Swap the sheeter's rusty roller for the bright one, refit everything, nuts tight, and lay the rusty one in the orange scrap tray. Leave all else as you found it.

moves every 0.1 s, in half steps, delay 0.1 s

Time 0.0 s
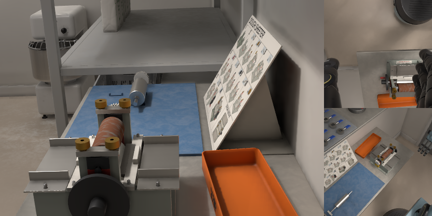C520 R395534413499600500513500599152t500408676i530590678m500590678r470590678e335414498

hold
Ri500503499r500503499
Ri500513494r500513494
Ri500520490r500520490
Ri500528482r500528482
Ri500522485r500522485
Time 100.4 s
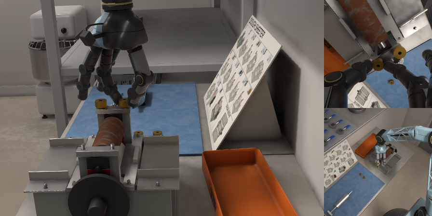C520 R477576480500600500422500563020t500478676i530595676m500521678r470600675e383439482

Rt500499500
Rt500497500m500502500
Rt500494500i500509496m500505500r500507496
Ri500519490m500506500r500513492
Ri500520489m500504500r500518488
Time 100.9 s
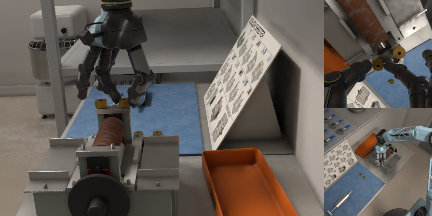C520 R476576480500600500423500564025t500475676i530596675m500523677r470601674e383438482

Ri500517489r500516488
Ri500512491
Ri500508493r500508493
Ri500506495
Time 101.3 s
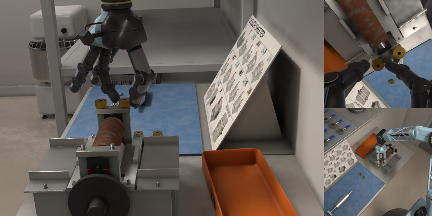C520 R476576480500600500423500564032t500471676i530618663m500527678r470619662e383438482

Rr500504497
R500498500500502500500i500505496
R500492500500520500500i500503497
R498486501500542500500
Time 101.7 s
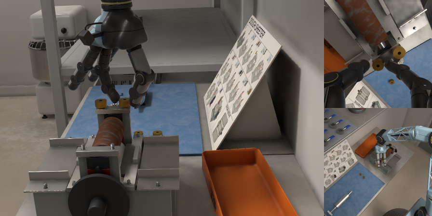C520 R476576480500600500423500564032t500471676i530623658m500527678r470625657e383438482

R500486503500568500500
R501490502501588502500
R500494500501598502500
R500498500500598500500
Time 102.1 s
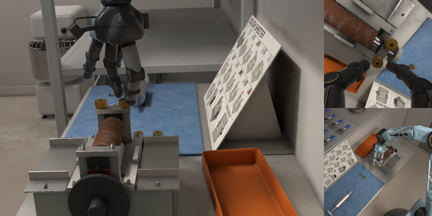C520 R476574480500600500460500592032t500471676i530625657m500527678r470625657e384435488

R500498500500598500500
R500498500500598500500
R499500498501598502500
R500500500501598502500
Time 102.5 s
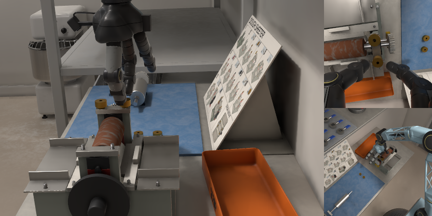C520 R476573480500600500531500595032t500471676i530625657m500527678r470625657e387432497

R500500500500598500500
R500500500500598500500
R498500501500598500500
R500500500500598500500
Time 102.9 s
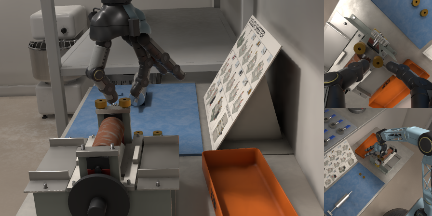C520 R476573480500600500586500550032t500471676i530625657m500527678r470625657e390430505

R500500500500598500500e514498530
R500500500501598502500
R500500500501598502500
R500500503500598500500
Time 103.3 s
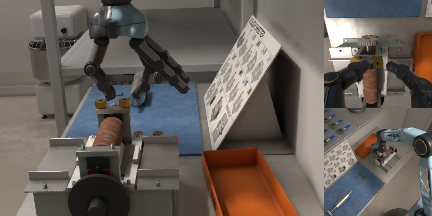C520 R476573480500600500598500480032t500471676i530625657m500527678r470625657e393430512

R500498503500598500500
R500498500500598500500
R500500500500598500500
R500502500500598500500
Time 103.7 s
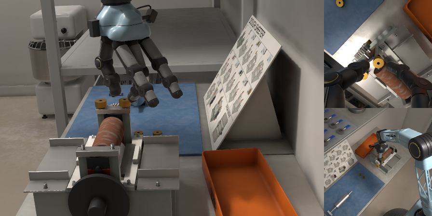C520 R476573480500600500560500420032t500471676i530625657m500527678r470625657e397430520

R500502500501598502500
R500502500501598502500
R500500500500598500500
R498500501500596500500
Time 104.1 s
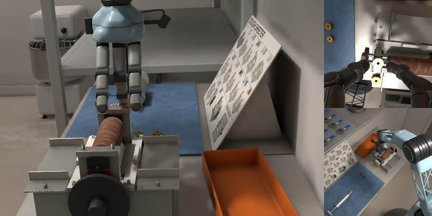C520 R476573480500600500491500400032t500471676i530625657m500527678r470625657e400431528

R500500500500596500500
R500502500501598502500
R500500500501598502500
R500500500501598502500
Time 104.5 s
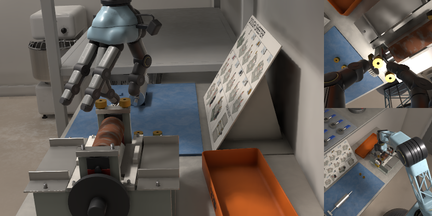C520 R476573480500600500427501431032t500471676i530625657m500527678r470625657e404433536

R500500500498598501500
R500500500498598501500
R500502500501598502500
R499506498501598502500
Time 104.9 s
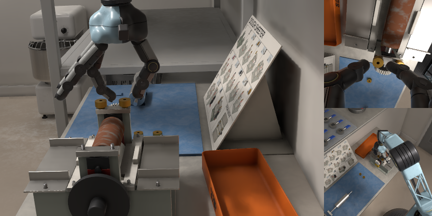C520 R476573480500600500400500497032t500471676i530625657m500527678r470625657e408436545

R499510498501594502500
R501514502500570500500
R500514500500540500500t500501500
R499510498500516500500t500504500m500496500
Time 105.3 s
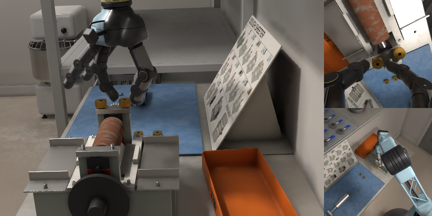C520 R476575480500600500419500558032t500471676i530625657m500527678r470625657e413441552

hold
Rt500504500
Rt500504500m500496500
Rt500504500
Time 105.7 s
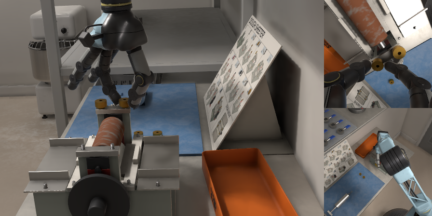C520 R476576480500600500423500564024t500475676i530625657m500523677r470625657e414442552

Rt500504500m500496500
Rt500499500m500496500
Rt500501500m500501500
Rt500507498i500497502m500491497r500498501
Rt500514495i500493506m500481492r500495504
Rt500520492i500493506m500473488r500492506
R500500500500496500500i500492506r500492506
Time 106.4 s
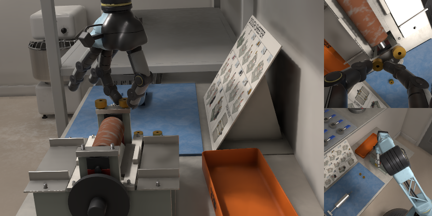C520 R476576480500600500423500564018t500478676i530621660m500519677r470621660e414442552

R500500500500464500500i500492506m500474488r500492506
R500498500500428500500i500492506r500492506
R500498500499408498500i500492505r500492505
R500498500499402498500i500492505r500492505
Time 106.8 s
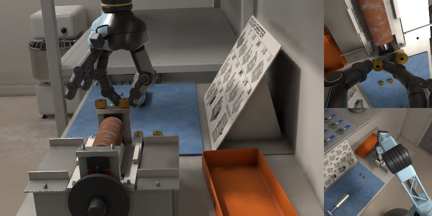C520 R476576480500600500406500534017t500479675i530612667m500519677r470612667e413440549

R500498500499402498500i500492505r500492505
R500498500499404498500i500492505r500492505
R498498501499404498500i500492504r500492505
R500498500500400500500i500493503r500492504
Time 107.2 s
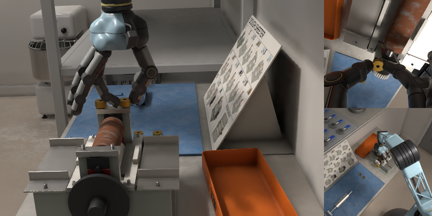C520 R476576480500600500407500464017t500479675i530602673m500519677r470603673e408436541

R500496500500398500500
R500496500500400500500i500496502
R498496501499400498500r500498501
R500496500500398497500
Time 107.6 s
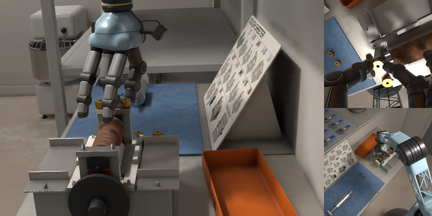C520 R476576480499600499456499410017t500479675i530596676m500519677r470596676e404433533

R500496500502398499500
R500496500500400500500
R500496500500400500500e476494455
R498496501500398500500
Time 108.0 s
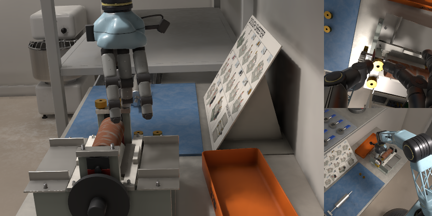C520 R476576480500600499529500404017t500479675i530594677m500519677r470595676e400432525

R500496500500398500500
R498496501500400500500
R498496501502400499500
R500496500502398499500
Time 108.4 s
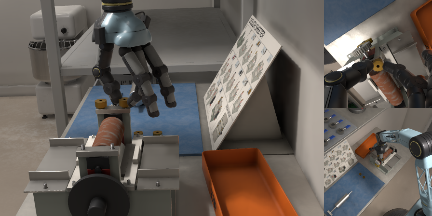C520 R476576480500600499586500449017t500479675i530594677m500519677r470595676e396431516

R500496500500398500500
R498496501500398500500
R498496501500400500500
R498496501500400500500
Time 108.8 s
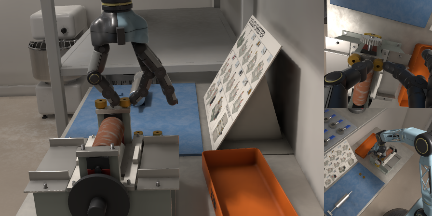C520 R476577480500600500598500522017t500479675i530594677m500519677r470595676e393431508

R498494501500398500500
R498494501500398500500
R498494501500400500500
R498494501499400498500
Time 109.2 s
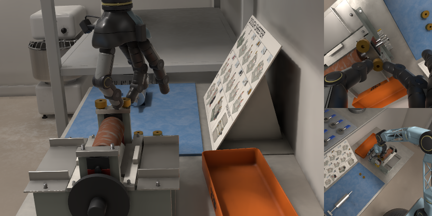C520 R476576480500600500556500583017t500479675i530594677m500519677r470595676e390433499

R498494501499402498500
R498494501500402500500
R498494501500402500500
R498494501500404500500
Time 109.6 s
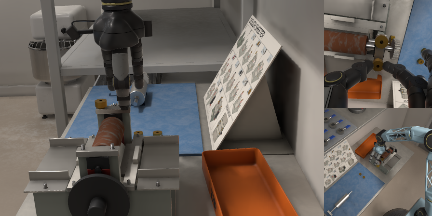C520 R476576480500600500487500599017t500479675i530594677m500519677r470595676e386435491

R498494501500404500500e480518452
R497494500500406500500t500516494m500476490
R497494500500432500500t500508497m500489496
R498494501499470498500t500499500m500499500
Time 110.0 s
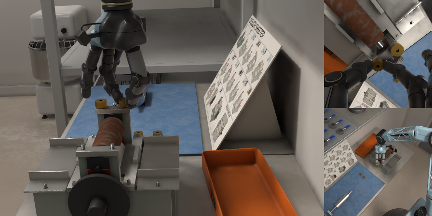C520 R476576480500600500427500569017t500479675i530594677m500519677r470595676e383439481

Rm500501500
Rt500499500
Rm500501499
Rt500498499m500501499
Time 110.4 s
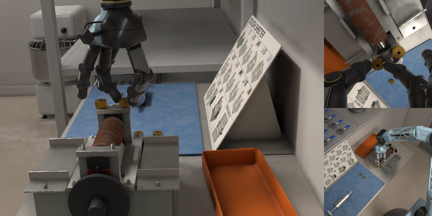C520 R476576480500600500423501564021t500477676i530594677m500521678r470595676e382439480

Rt500496499m500504499
Rt500495500m500504500
Rt500497500i500506497r500505497
R500500500i500517491m500502501r500517491
Rt500499501i500517491r500517491
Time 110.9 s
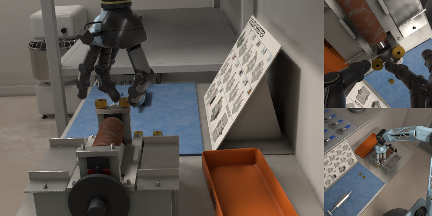C520 R476576480500600500423500564028t500473675i530595676m500525677r470596676e382439480

Ri500516490m500501501r500516490
Ri500514489r500512491
Ri500513490m500501500r500510492
Rr500509492
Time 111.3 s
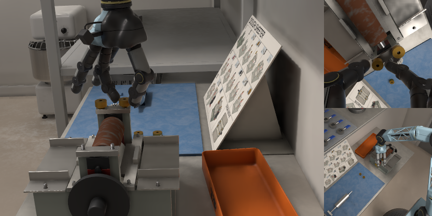C520 R476576480500600500423500564031t500472676i530615665m500526678r470615665e382439480

R500494500501516502500i500505496r500506495
R500486500501538502500
R500484500500564500500
R500488500500584500500i500502498
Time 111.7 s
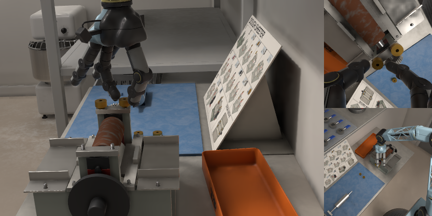C520 R476575480500600500432500573031t500472676i530623658m500527678r470624657e382438482

R500494500500596500500
R502498499500598500500
R500500500500598500500
R500498500501598502500
